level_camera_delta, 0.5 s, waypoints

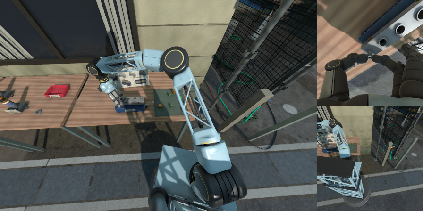R -353 653 535, 3 100 -2, 79 -4 -61, 9, tips 0 -18 158, 30 95 176, 0 14 161, -30 95 176. Base. Camera 1626, 0 82 57, 100 0 0

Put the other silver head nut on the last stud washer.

R500510500500500500491t500504498i500500500m500492496r500500500
